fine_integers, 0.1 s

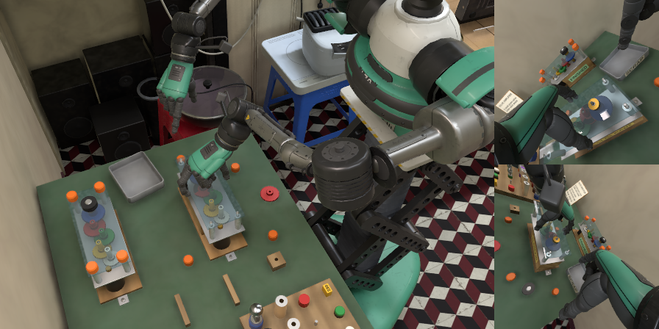R 444 -262 190, 0 1 -100, 70 71 0, 72, tips 15 -12 123, 15 106 124, 6 44 74, -10 41 66, -22 39 59. L 460 -76 133, -1 6 -100, -100 0 1, 87, tips 15 4 125, 24 -98 125, 6 -98 125, -10 -43 56, -22 -41 51. Base. Camera 664 627 1085, -26 -58 -77, -91 41 0
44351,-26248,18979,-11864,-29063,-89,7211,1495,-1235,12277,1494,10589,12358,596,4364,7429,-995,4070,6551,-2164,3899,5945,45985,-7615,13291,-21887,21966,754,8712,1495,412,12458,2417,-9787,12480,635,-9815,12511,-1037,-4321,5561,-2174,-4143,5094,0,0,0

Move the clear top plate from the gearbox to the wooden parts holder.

44346,-26257,18984,-11864,-29063,-92,7220,1501,-1247,12273,1549,10589,12354,598,4340,7435,-998,4076,6559,-2143,3895,5949,46042,-7535,13456,-21889,21966,760,7242,1575,-1536,12637,2359,-8712,12607,595,-9103,12533,-1061,-4357,5530,-2130,-4138,5098,2,-2,2
